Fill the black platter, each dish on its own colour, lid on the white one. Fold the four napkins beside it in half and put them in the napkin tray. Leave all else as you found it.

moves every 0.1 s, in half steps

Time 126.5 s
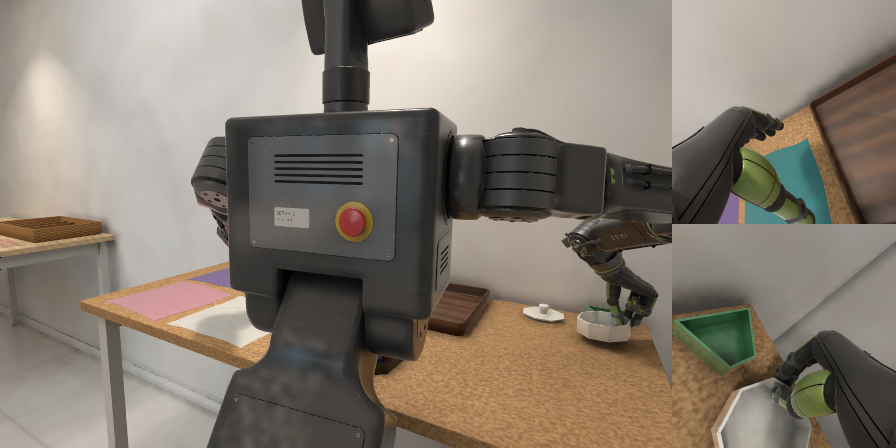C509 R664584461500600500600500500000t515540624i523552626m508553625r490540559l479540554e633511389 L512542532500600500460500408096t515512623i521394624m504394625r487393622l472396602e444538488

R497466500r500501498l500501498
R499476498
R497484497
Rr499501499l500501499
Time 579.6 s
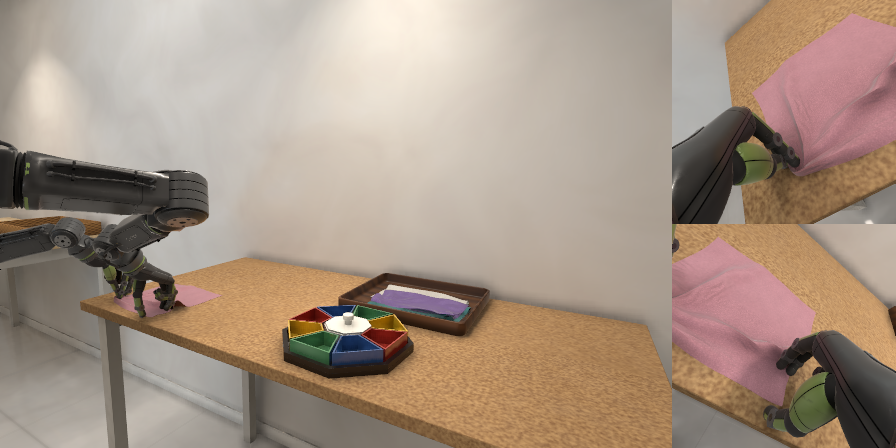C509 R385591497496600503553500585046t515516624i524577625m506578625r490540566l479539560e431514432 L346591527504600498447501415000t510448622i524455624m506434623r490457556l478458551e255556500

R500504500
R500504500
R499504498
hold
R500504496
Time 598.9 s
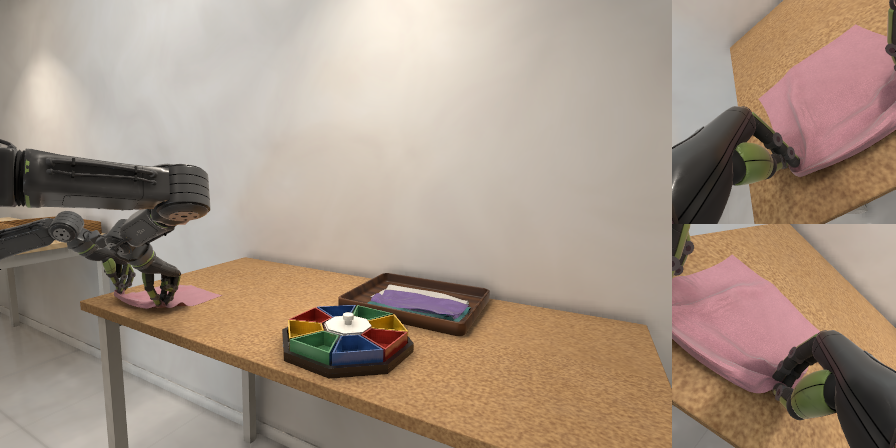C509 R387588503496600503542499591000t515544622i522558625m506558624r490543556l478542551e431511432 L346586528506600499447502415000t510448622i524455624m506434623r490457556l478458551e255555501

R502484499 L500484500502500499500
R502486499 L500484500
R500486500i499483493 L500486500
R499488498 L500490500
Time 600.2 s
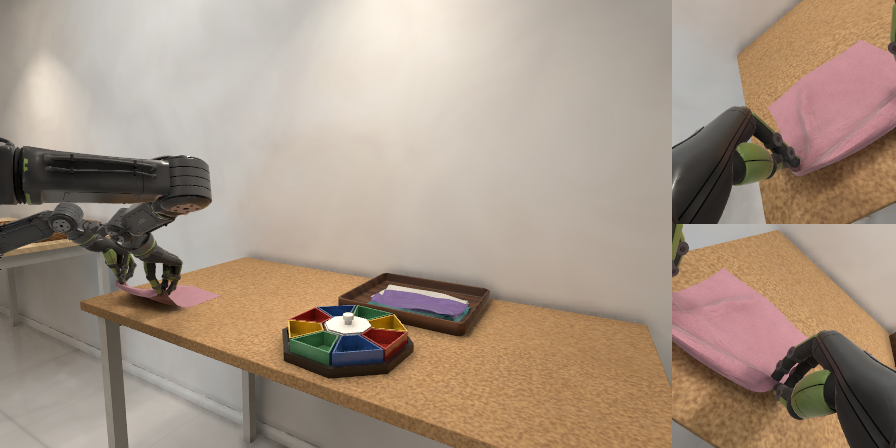C509 R388581505496600505543497590000t515544622i524557625m503557624r490543556l478542551e432507431 L347580530508600500447504416000t510448622i524455624m506434623r490457556l478458551e256553503

R510460513503502498500 L508458516503500498500
R512456511503502498500 L510456515504500495500
R512454511504504500500 L510456515504500495500
R511452510504504500500 L508454514505500497500
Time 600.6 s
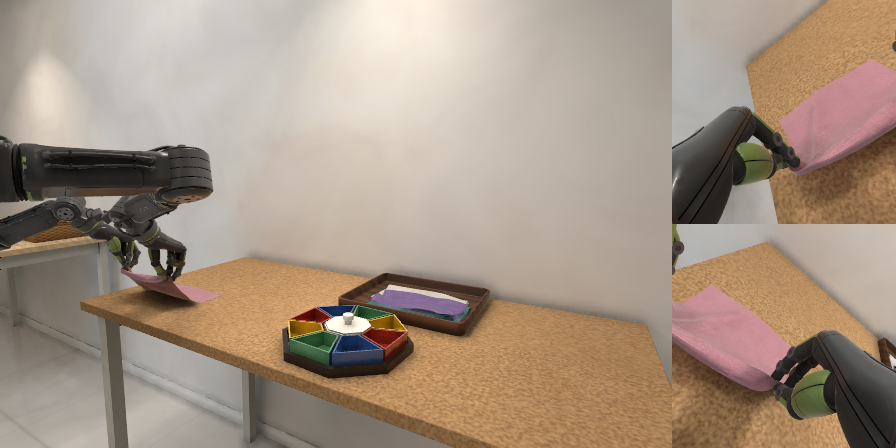C509 R390571508497600509545493589000t515544622i524557625m503557624r490543556l478542551e433502431 L349570534511599503447508416000t510448622i524455624m506434623r490457556l478458551e258550505

R511454510505502497500 L506452513
R508454509 L507452512505500497500
R508452509503500498500 L506454510
R507452507506502499500 L506454510503500498500
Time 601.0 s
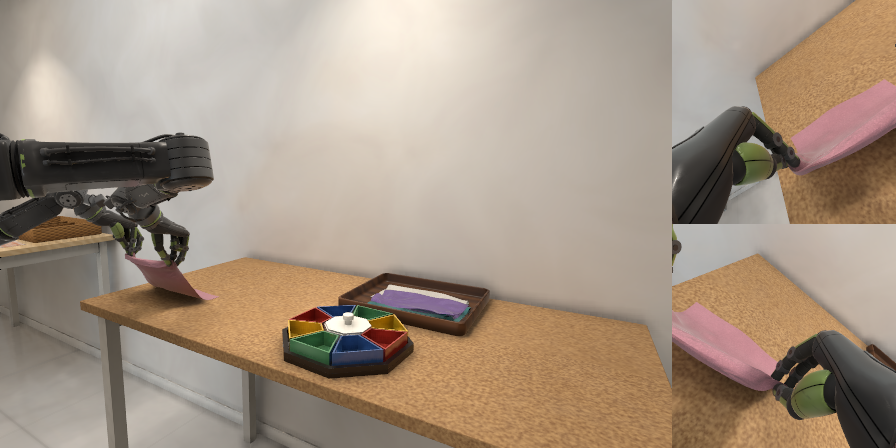C509 R393562511499599512546490588000t515544622i524557625m503557624r490543556l478542551e433497430 L351560537513599506447512416000t510448622i524455624m506434623r490457556l478458551e261547508

R507452507 L505452511505498497500
R506452506503502498500 L505452508505500497500e511478517
R505452504505502497500 L503450505503500498500
R503452501 L502452503503500498500
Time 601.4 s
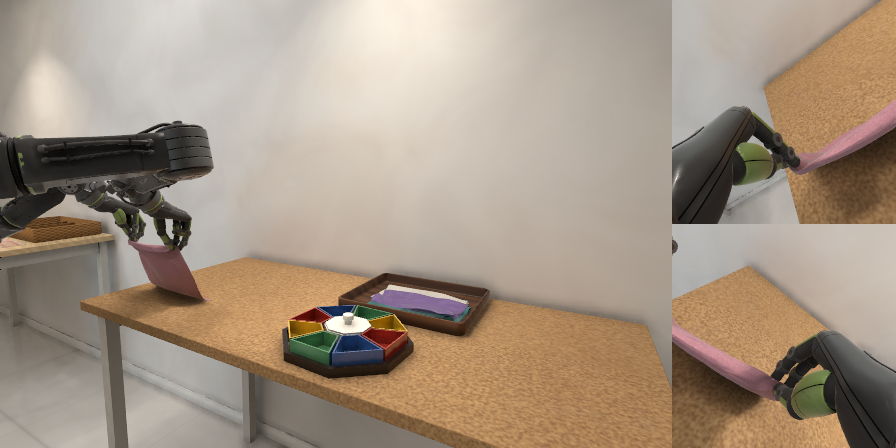C509 R394552513500599515547486587000t515544622i524557625m503557624r490543556l478542551e434492429 L352550539514599509448515416000t510447622i524455624m506434623r490457556l478458551e264543512

R502450499503500498500 L502452499503500498500
R501450497503502498500 L499450498504500500500
R500452496503502498500e497470495 L498450497505500497500
R499450494503502498500 L497450495
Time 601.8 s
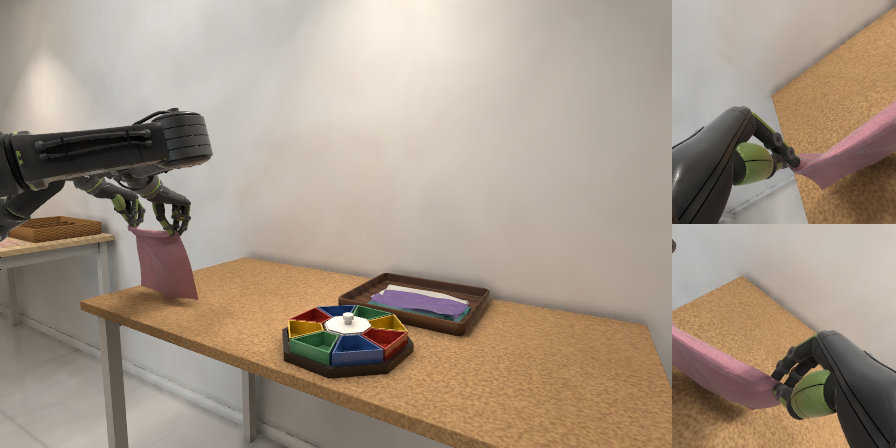C509 R394541513502598518547484586000t515544622i524557625m503557624r490543556l478542551e433486427 L352540540516598512448519417000t510447622i524455624m506434623r490457556l478458551e267539514

R497450492503500498500 L496452493503500498500
R495452492503500498500 L495450492
R495452489 L493452488504500500500
R493452485502502499500 L492452486
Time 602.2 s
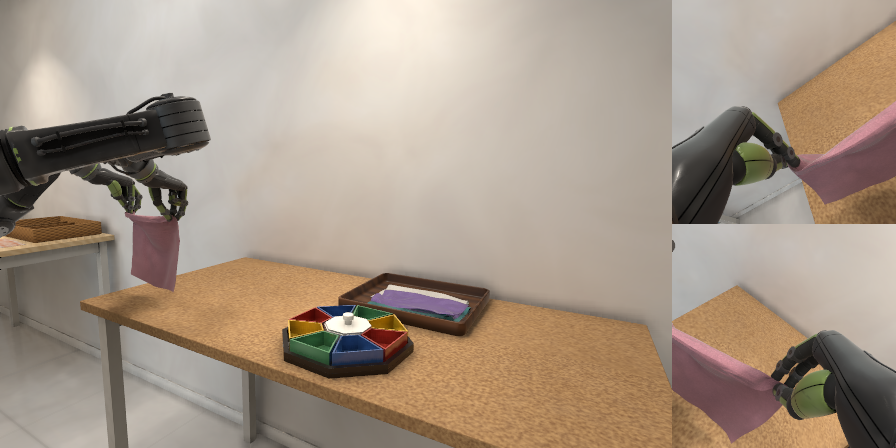C509 R393531512503598520547481586000t515544622i524557625m503557624r490543556l478542551e433481426 L351530538517597514448521417000t510447622i524455624m506434623r490457556l478458551e269535517

R492452484 L490454485503500498500
R489456483502500499500 L490454485
R492458484 L490458485502500499500
R493464485502500499500 L492464486502500499500
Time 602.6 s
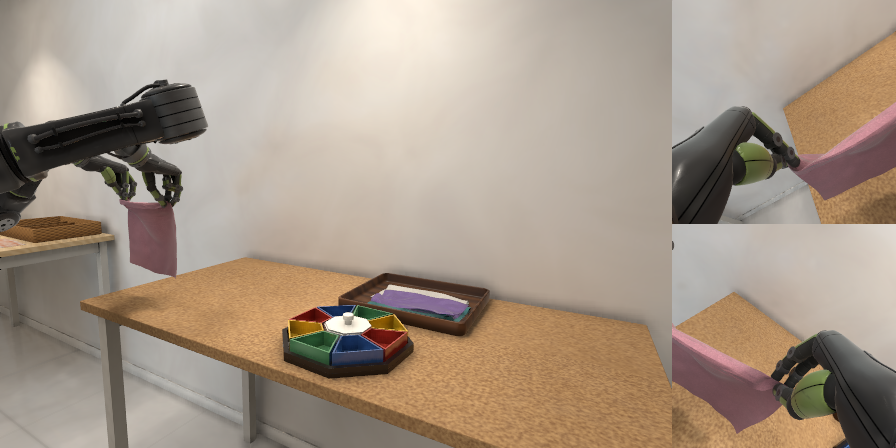C509 R391522509504598521548480585000t515544622i524557625m503557624r490543556l478542551e433476424 L349521535519597516449523417000t510447622i524455624m506434623r490457556l478458551e271530519

R494472487 L494472487e498478508
R496480490 L495480492502500499500e493476507
R497488495 L497488495
L498494497
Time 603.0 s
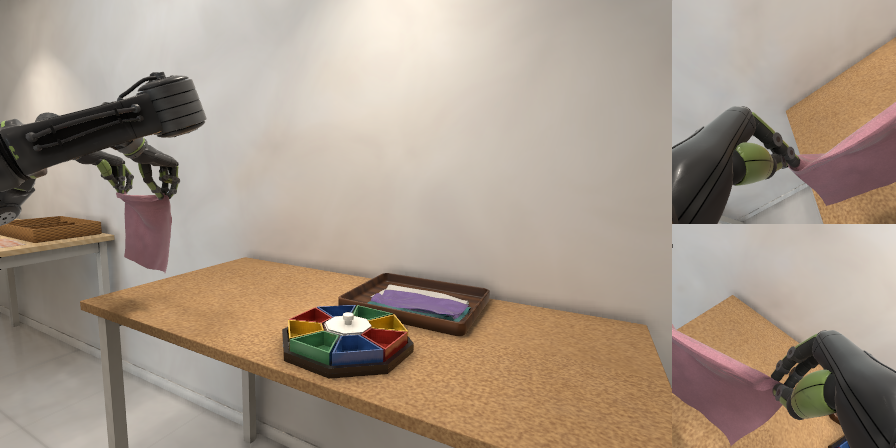C509 R391517507504598522548479585000t515544622i524557625m503557624r490543556l478542551e432474423 L348517534520597517449525418000t510447622i524455624m506434623r490457556l478458551e271526520

hold
R501498497
hold
hold
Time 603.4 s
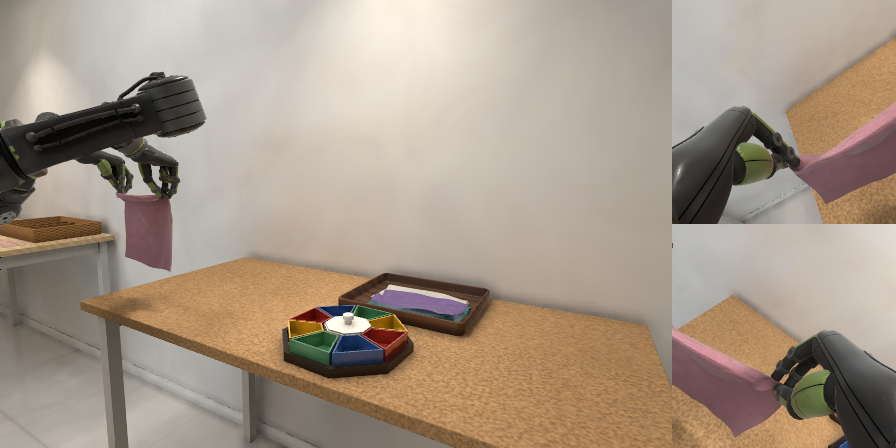C509 R391517507504598522548479585000t515544622i524557625m503557624r490543556l478542551e432474423 L348517534520597517449525418000t510447622i524455624m506434623r490457556l478458551e271526520

hold
hold
hold
hold
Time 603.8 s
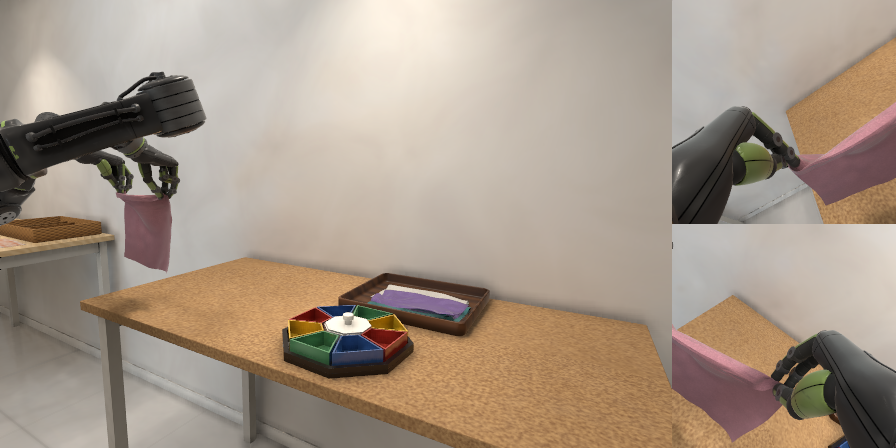C509 R391517507504598522548479585000t515544622i524557625m503557624r490543556l478542551e432474423 L348517534520597517449525418000t510447622i524455624m506434623r490457556l478458551e271526520

hold
hold
hold
hold
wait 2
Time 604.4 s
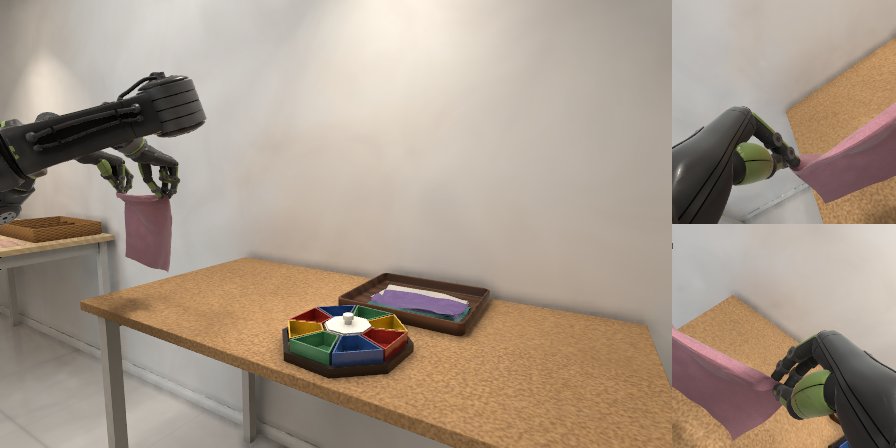C509 R391517507504598522548479585000t515544622i524557625m503557624r490543556l478542551e432474423 L348517534520597517449525418000t510447622i524455624m506434623r490457556l478458551e271526520

B502497500
B504491500
B507484500
R507500496500500500500 B510478500
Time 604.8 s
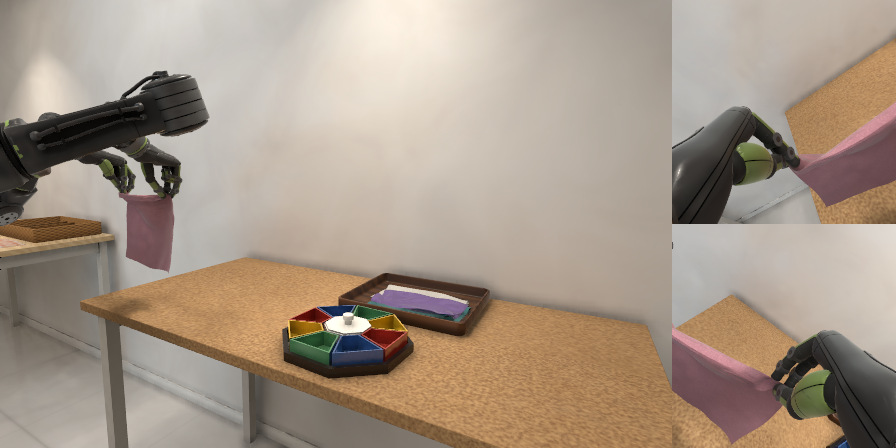C509 R393517507504598522548479585000t515544622i524557625m503557624r490543556l478542551e436474422 L351517534520597517449525418000t510447622i524455624m506434623r490457556l478458551e275526520

B513473500
B516468500
B519463500
B521457499
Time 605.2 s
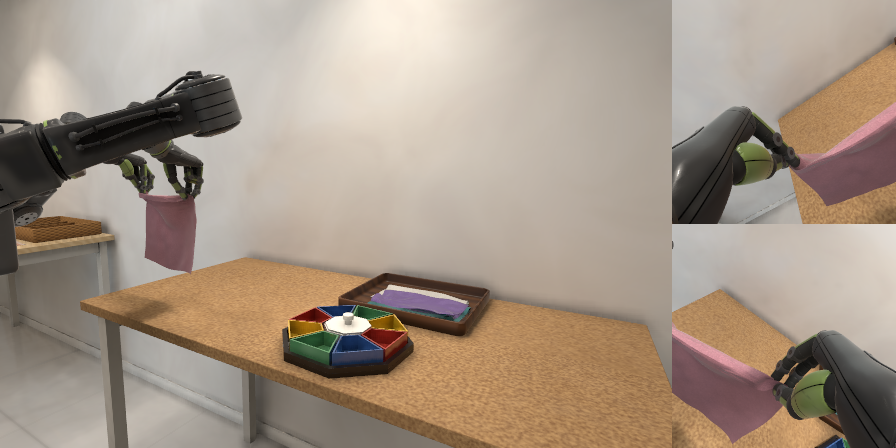C509 R409518505504598521548479585000t515544622i524557625m503557624r490543556l478542551e451474421 L367517532520597517449525418000t510447622i524455624m506434623r490457556l478458551e290526518

B522453499
B525448500
B527445500
B528442500
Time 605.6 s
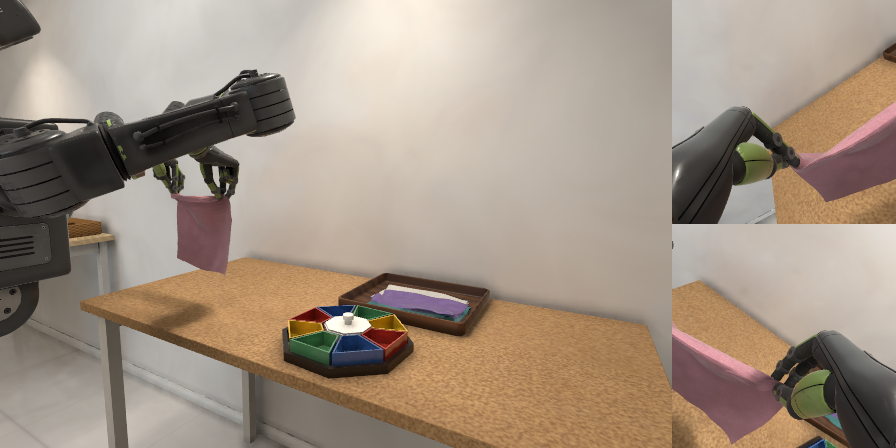C509 R433517503504598522548479585000t515544622i524557625m503557624r490543556l478542551e475474418 L391517529520597517449525418000t510447622i524455624m506434623r490457556l478458551e314526516

B529439499
B530437500
B532435500
B532434500
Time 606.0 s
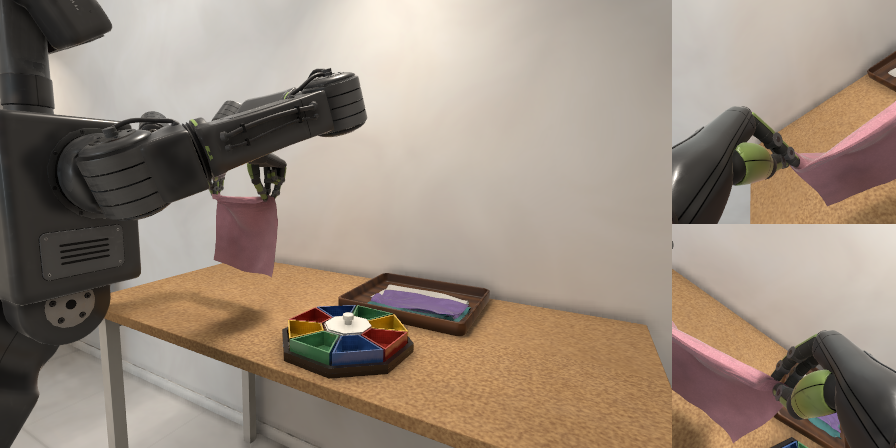C509 R459518500504598521548479585000t515544622i524557625m503557624r490543556l478542551e505474415 L417517526520597517449525418000t510447622i524455624m506434623r490457556l478458551e343526512

B532434499
B532434499
B532434499
B531435500
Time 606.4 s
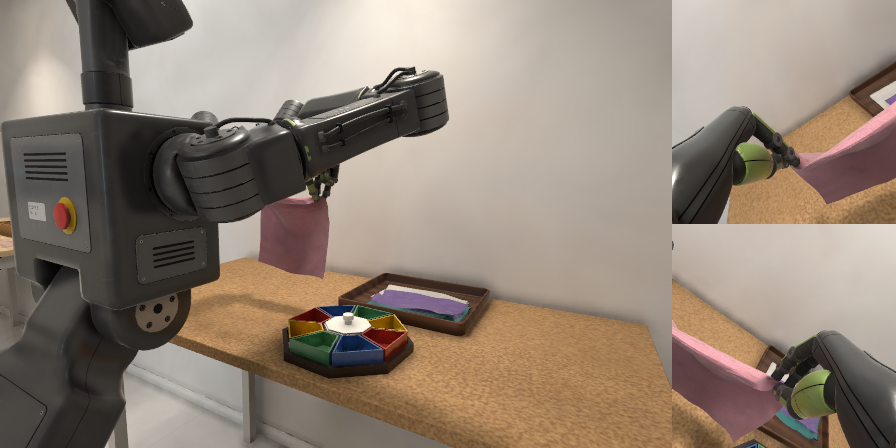C509 R495518496504598521548479585000t515544622i524557625m503557624r490543556l478542551e536474411 L453517522520597517449525418000t510447622i524455624m506434623r490457556l478458551e375526509

B530437500
B530438500
B529441499
B526446500
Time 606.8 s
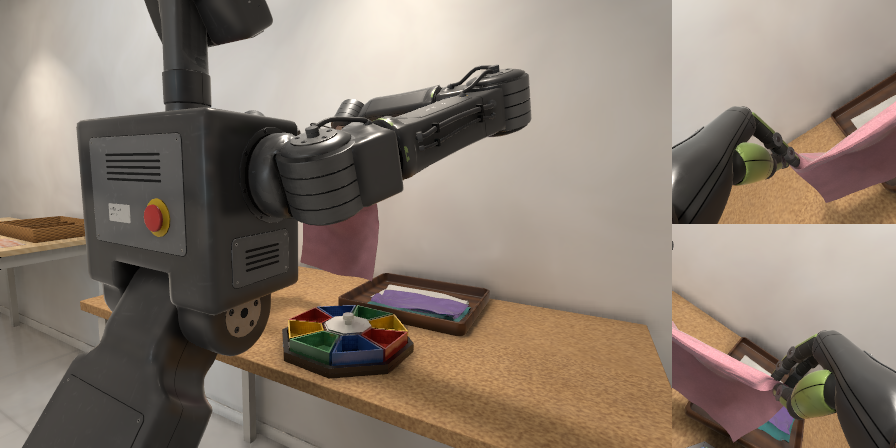C509 R525518492504598522548479585000t515544622i524557625m503557624r490543556l478542551e566474407 L482517519520597517448525418000t510447622i524455624m506434623r490457556l478458551e405526506

B524450500
B523453500
B521457499
B518462500
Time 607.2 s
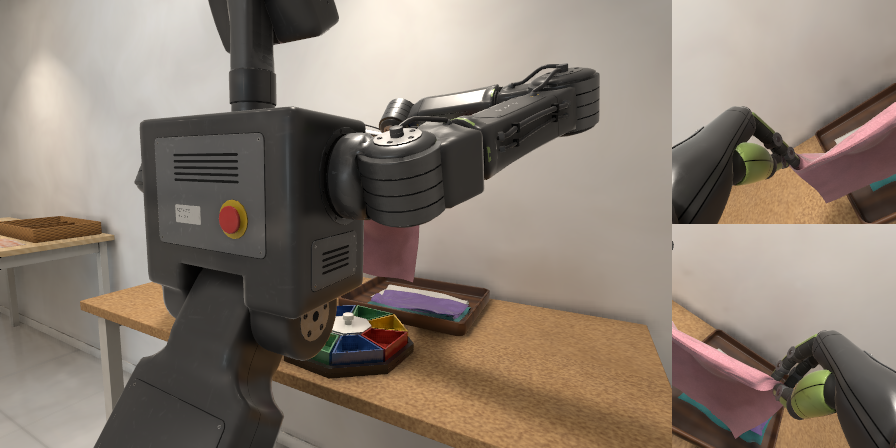C509 R547517489504598522548479585000t515544622i524557625m503557624r490543556l478542551e588474405 L505517516520597517448525418000t510447622i524455624m506434623r490457556l478458551e427526503

B516468500
B513474500
B510479500
B507484500
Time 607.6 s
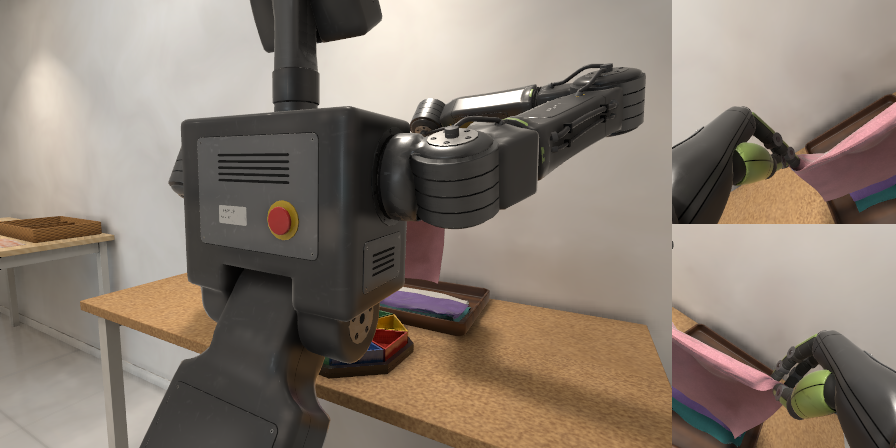C509 R561518488504598521548479585000t515544622i524557625m503557624r490543556l478542551e601474403 L519517515519597517448524418000t510447622i524455624m506434623r490457556l478458551e440526501

B505491500
hold
hold
hold
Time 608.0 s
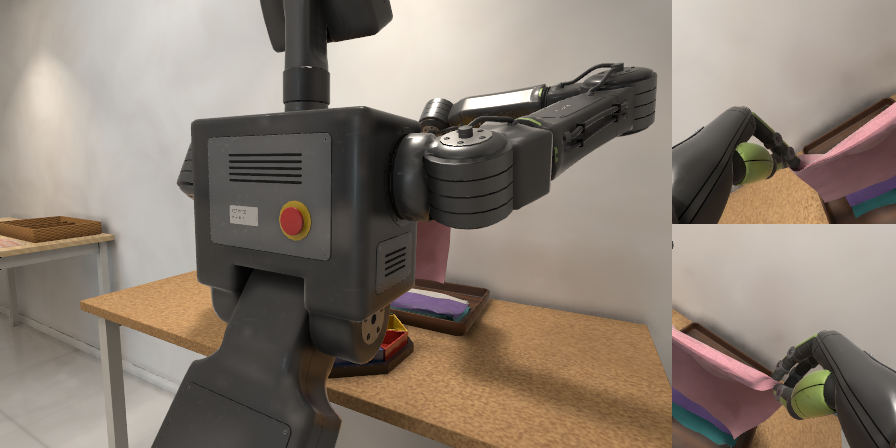C509 R563518488504598522548479585000t515544622i524557625m503557624r490543556l478542551e604474403 L521517514520597517448525418000t510447622i524455624m506434623r490457556l478458551e443526501

hold
hold
hold
hold
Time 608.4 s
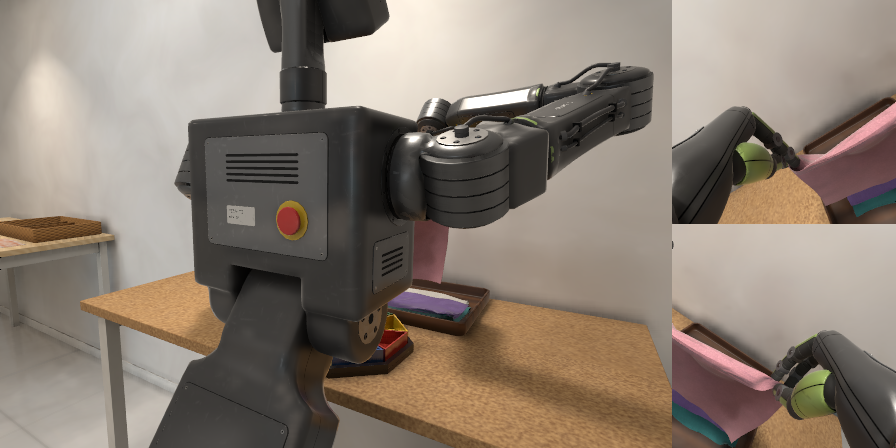C509 R563518488504598521548479585000t515544622i524557625m503557624r490543556l478542551e604474403 L521517515520597517448525418000t510447622i524455624m506434623r490457556l478458551e443526501

hold
hold
hold
hold
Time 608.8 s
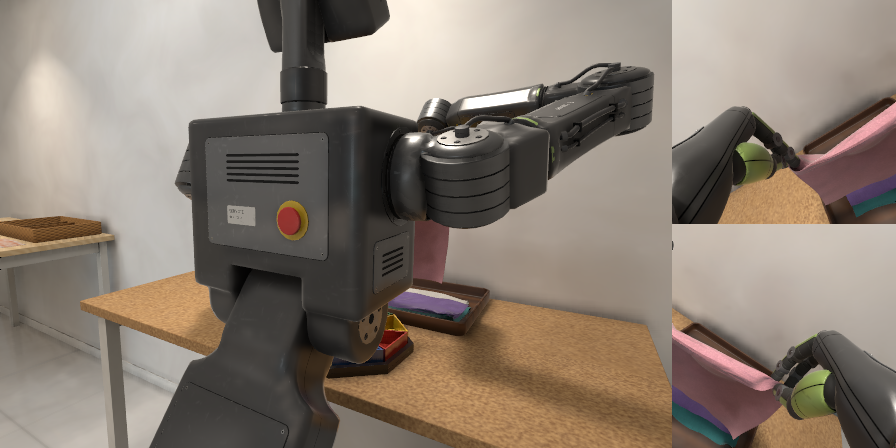C509 R563518488504598521548479585000t515544622i524557625m503557624r490543556l478542551e604474403 L521517515520597517448525418000t510447622i524455624m506434623r490457556l478458551e443526501

hold
hold
hold
hold
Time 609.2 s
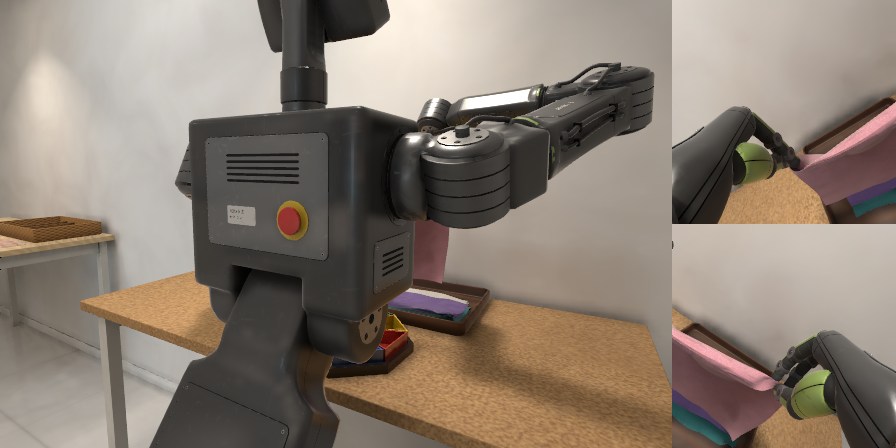C509 R563518488504598521548479585000t515544622i524557625m503557624r490543556l478542551e604474403 L521517515520597517448525418000t510447622i524455624m506434623r490457556l478458551e443526501

hold
hold
hold
hold
hold
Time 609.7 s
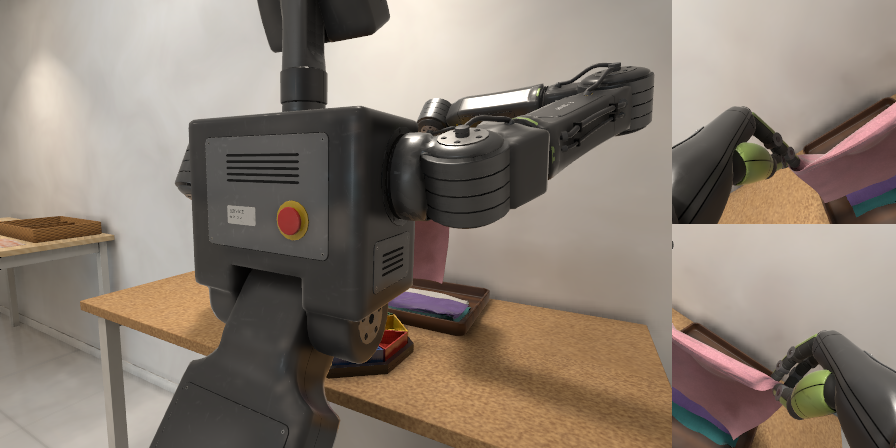C509 R563518488504598521548479585000t515544622i524557625m503557624r490543556l478542551e604474403 L521517515520597517448525418000t510447622i524455624m506434623r490457556l478458551e443526501

R504504500 L503504498
R510512501 L511512498
R516520499 L515520498498500501500
R522522501498500501500 L518526498
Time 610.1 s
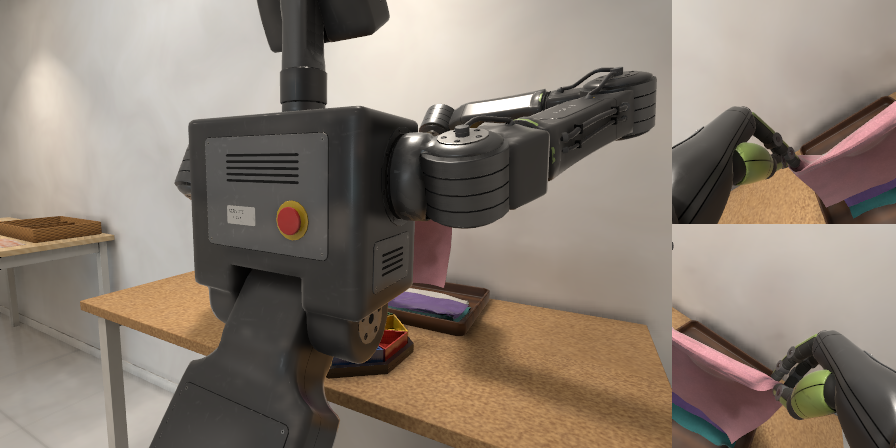C509 R565521488504598521548479585000t515544622i524557625m503557624r490543556l478542551e605476403 L523520515519597516448524418000t510447622i524455624m506434623r490457556l478458551e444528501

R524526501 L519530497
R523528502 L521530499498500501500
R522530505498500501500 L520530502
R521530508 L518534503
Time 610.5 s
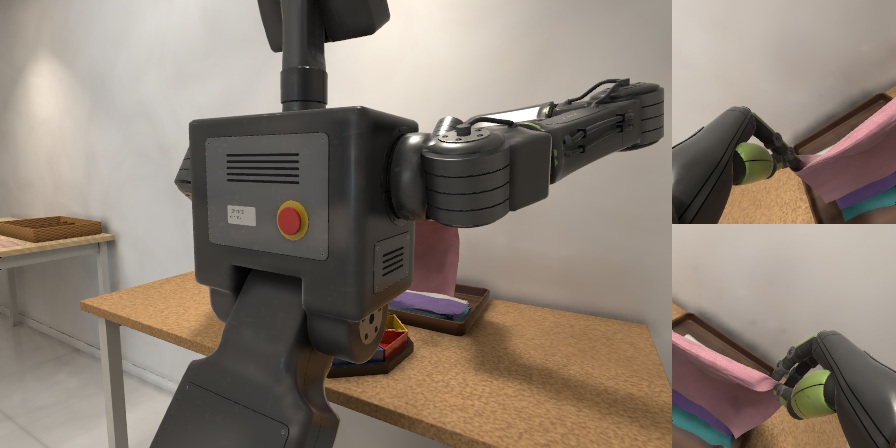C509 R570528490503598520548481586000t515544622i524557625m503557624r490543556l478542551e607480401 L528527515519597515448523417000t510447622i524455624m506434623r490457556l478458551e446531500

R519528512 L518534505498502501500
R514530515500500500500 L515532509
R513528518498500501500 L512532516
R513528520 L512532519500500500500
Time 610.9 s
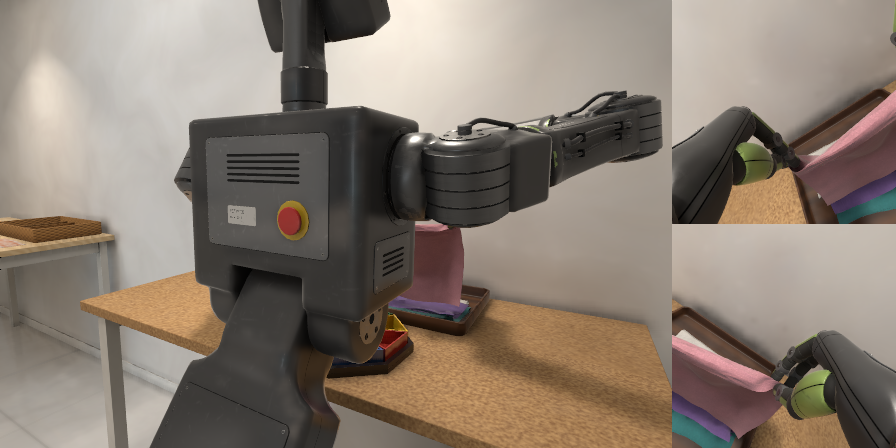C509 R574534493503598519548483586000t515544622i524557625m503557624r490543556l478542551e608484402 L531535518518597514447521418000t510447622i524455624m506434623r490457556l478458551e446535498

R514526522 L512530519498500501500
R514526522500500500500 L513528520
R514524522498500501500 L514526522
R515524524 L515524524500500500500
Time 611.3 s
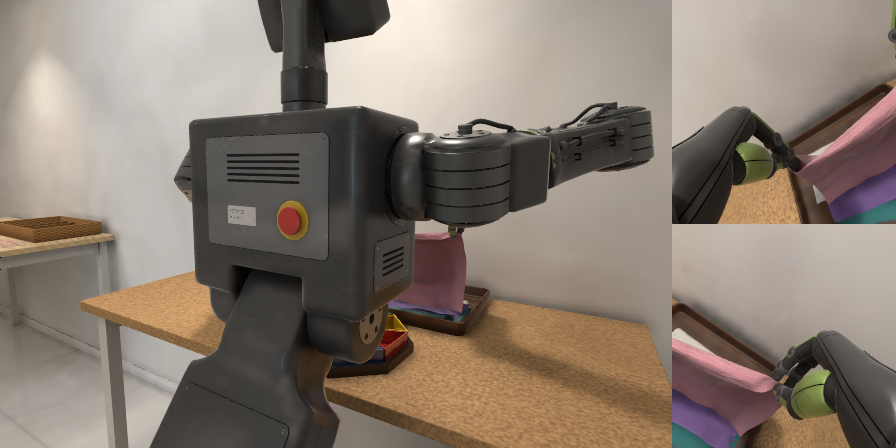C509 R577540499502598518548484586000t515544622i524557625m503557624r490543556l478542551e607487405 L534541523517598513447520417000t510447622i524455624m506434623r490457556l478458551e446537497

R515524524498500501500 L515522524498500501500
R515522524 L517524523
R515522524 L517524523
R515522524500500500500 L516524525500500500500
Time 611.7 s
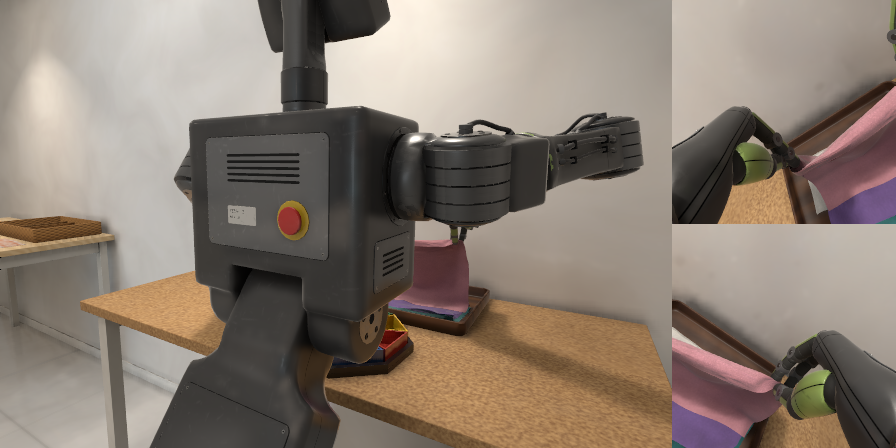C509 R580545504502599517548485586000t515544622i524557625m503557624r490543556l478542551e606491408 L537546528516598512447519417000t510447622i524455624m506434623r490457556l478458551e448539496

R517522523 L516522525498500501500
R515524524498500501500 L515522524
R515524524 L515522524
R515524524 L515524524500500500500
